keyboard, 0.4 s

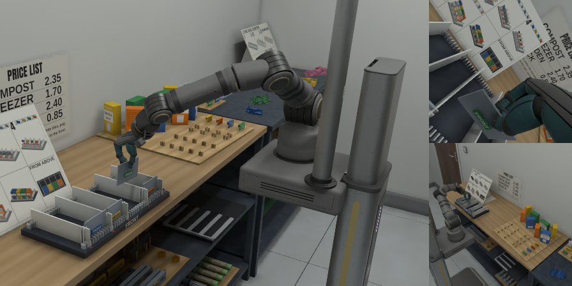R -205 601 1341, 7 99 14, -89 0 45, 0, tips 12 32 104, 17 43 104, 5 43 103. Base. Camera 757, 2 36 93, 100 -6 0

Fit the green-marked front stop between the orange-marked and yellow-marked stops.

> d7 f10 s4
